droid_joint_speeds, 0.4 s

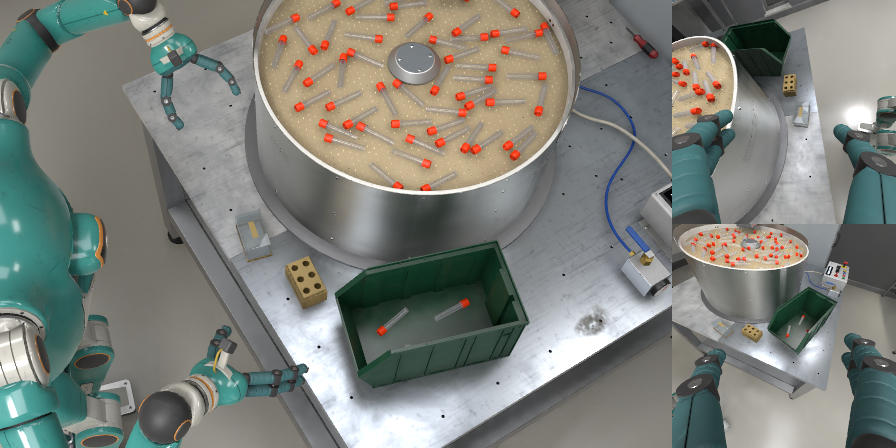R joints 19 65 36 135 -90 80 -94, 412 -293 1111, 66 49 -56, 67 -73 16, 126, tips 0 -75 146, 12 74 147, -12 74 147. L joints 23 64 21 126 -83 84 -132, 414 267 1037, 39 -61 -69, -92 -23 -32, 111, tips 0 65 146, 12 -64 147, -12 -64 147. Torso joints 455. Base. Camera 334 -859 2522, 15 47 -87, 97 -23 4

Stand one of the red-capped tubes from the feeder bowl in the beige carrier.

[0.04, 0.02, -0.06, 0.01, -0.03, -0.03, 0.04, 0.00, 0.000, 0.000, 0.000, 0.000, 0.000, 0.000, 0.000, 0.000, 0.000, 0.55, 0.32, -0.52, -0.03, -0.15, 0.01, 1.35, 0.30, 0.000, -0.017, 0.001, 0.000, 0.035, 0.000, 0.000, 0.035, 0.000, 0.000, 0.000, 0.000, 0.000]
